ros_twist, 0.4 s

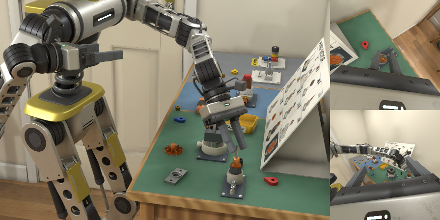R 295 -292 349, 51 86 -7, 85 -50 14, 110. L 600 -171 107, 55 -35 -75, -53 -84 0, 24. Base. Camera 944 -1324 753, -39 82 -42, 90 43 1

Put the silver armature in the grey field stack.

right_twist: {linear: {x: 0.000, y: 0.000, z: 0.000}, angular: {x: 0.00, y: 0.00, z: 0.00}}
right_gripper: {position: 0.110}
left_twist: {linear: {x: 0.000, y: 0.000, z: -0.013}, angular: {x: 0.00, y: 0.00, z: 0.00}}
left_gripper: {position: 0.023}
cmd_vel: {linear: {x: 0.000, y: 0.000}, angular: {z: 0.000}}
